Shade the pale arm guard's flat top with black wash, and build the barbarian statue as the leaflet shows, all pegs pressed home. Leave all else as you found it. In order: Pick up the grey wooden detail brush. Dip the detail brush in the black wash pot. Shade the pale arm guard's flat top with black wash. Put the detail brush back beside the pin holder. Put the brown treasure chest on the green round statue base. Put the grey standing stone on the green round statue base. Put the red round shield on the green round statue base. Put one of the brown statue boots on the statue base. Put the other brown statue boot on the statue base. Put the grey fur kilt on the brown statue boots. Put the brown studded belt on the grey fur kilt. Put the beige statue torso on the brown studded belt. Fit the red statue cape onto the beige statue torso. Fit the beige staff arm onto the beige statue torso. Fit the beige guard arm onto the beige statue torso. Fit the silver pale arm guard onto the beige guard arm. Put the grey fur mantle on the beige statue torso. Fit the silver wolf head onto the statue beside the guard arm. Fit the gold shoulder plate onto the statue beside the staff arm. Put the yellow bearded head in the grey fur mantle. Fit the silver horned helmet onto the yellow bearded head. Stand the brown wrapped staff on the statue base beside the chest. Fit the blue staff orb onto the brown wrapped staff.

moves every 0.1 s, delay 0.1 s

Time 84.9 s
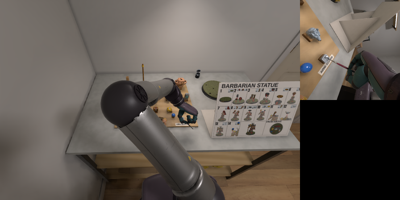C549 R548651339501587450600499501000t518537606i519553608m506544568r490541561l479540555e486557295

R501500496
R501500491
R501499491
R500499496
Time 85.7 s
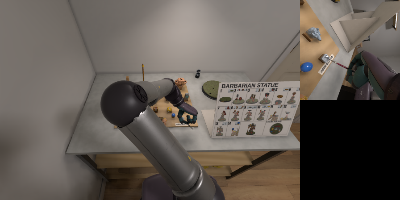C549 R548652340501587450600499501000t518537606i519553608m506544568r490541561l479540555e486558296

R501498502
R501496500
R501494499
R501490499
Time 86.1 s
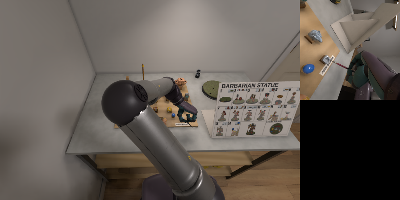C549 R548650340501587450600499501000t518537606i519553608m506544568r490541561l479540555e486557295

R501486499
R501480499
R501475500500499500500
R501465501499495499500
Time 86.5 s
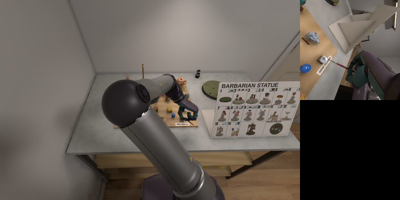C549 R548645340502587450600499502000t518537606i519553608m506544568r490541561l479540555e488555293

R501455502498491498500
R504445507498487497500
R509440514498484496500
R516443526498483495500
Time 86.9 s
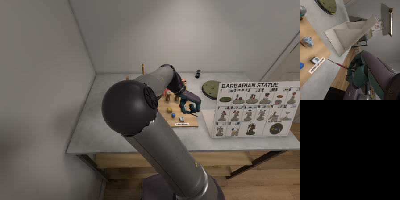C549 R549628343511586450599496515000t518537606i519553608m506544568r490541561l479540555e492548284

R523452537498483495500
R529466547498483495500
R533480554499482495500
R535494557499482495500
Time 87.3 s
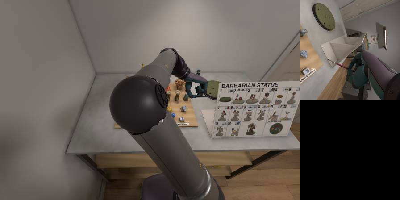C548 R560611363525584451594492534000t518537606i519553608m506544568r490541561l479540555e498544294

R535504555500483495500
R526506539500488497500
hold
hold
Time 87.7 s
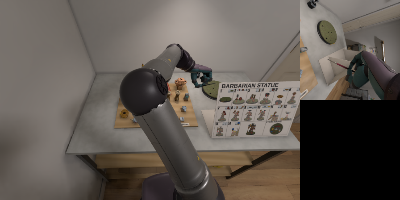C549 R567616372535582455587489548000t518537606i519553608m506544568r490541561l479540555e497552299

hold
hold
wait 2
R502500500
hold
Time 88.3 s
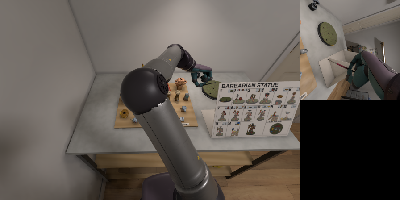C549 R567616372536582456587488548000t518537606i519553608m506544568r490541561l479540555e497552299

hold
hold
hold
R513504518501494498500
R524509537501488496500
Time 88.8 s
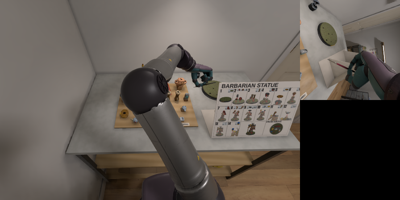C549 R568616374537582456586488549000t518537606i519553608m506544568r490541561l479540555e497553300

R533513552500484495500
R536514556500483495500
R537513556501482496500
R537513557502482496500
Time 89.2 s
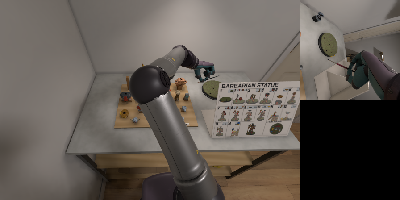C549 R580621392549579464575483564000t518537606i519553608m506544568r490541561l479540555e501559312

R536513557502482496500
R536514557502482495500
R537514557502482495500
R537514557503481495500
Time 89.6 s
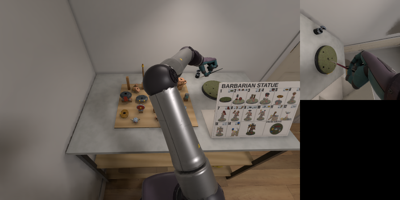C549 R594626414560577477557479579000t518537606i519553608m506544568r490541561l479540555e509567324

R537513557503482496500
R537513557503482496500
R536513556503482496500
R535512553503483496500
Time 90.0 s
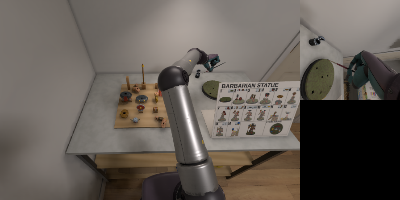C549 R606630434567574492539475588000t518537606i519553608m506544568r490541561l479540555e522576334

R529511545503485497500
R522511535503488497500
R511515524503490498500
R502520516503492498500
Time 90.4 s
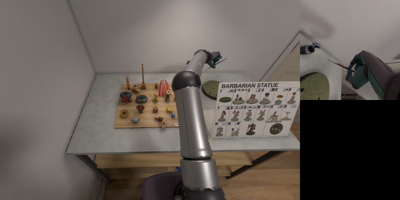C549 R613635446569572503526471592000t518537606i519553608m506544568r490541561l479540555e533584339

R495521511502494499500
R493519508
R493513505
R495509503
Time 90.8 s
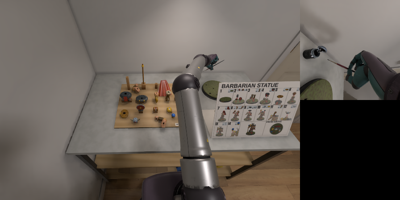C549 R611641449570571506523470593000t518537606i519553608m506544568r490541561l479540555e533589341

hold
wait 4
R500499498
R499499498
hold
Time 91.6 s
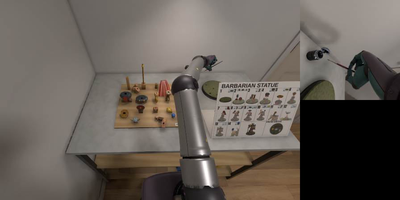C549 R610642449570571506522470593000t518537606i519553608m506544568r490541561l479540555e533590341

hold
hold
R497503501499500499500
R495507503499500498500t500501500i500497498
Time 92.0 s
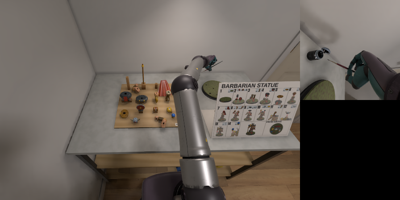C549 R610642449570571506522470593000t518537606i519553608m506544568r490541561l479540555e532590341

R492512505
R491514505
R491514506
R491515505
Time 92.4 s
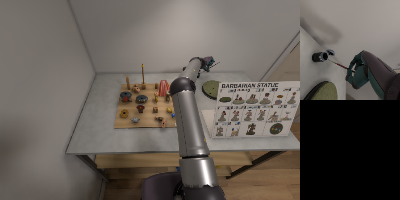C549 R607646451571570505522471593000t518537606i519552608m506544568r490541561l479540555e531595343

R492515505
R492514505
R494511504
R496507503
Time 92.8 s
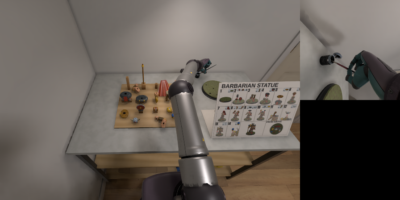C549 R604652453571570505522471593000t518537606i519552608m506544568r490541561l479540555e531599344

hold
R500500499
R503494497
R506489494
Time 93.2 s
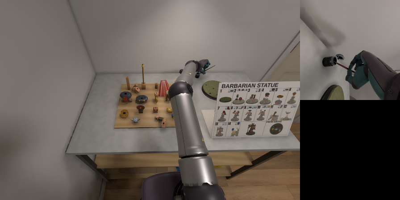C549 R604652453571570505522471593000t518537606i519552608m506544568r490541561l479540555e531600344

R509482491
R512478489
R512474489499502500500
R512472488499504501500
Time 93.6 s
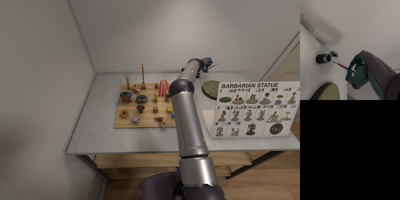C549 R607646451571570505522471593000t518537606i519552608m506544568r490541561l479540555e531594343

R505475484499506501500
R497481478499507502500
R486486468498510502500
R478489459498512503500
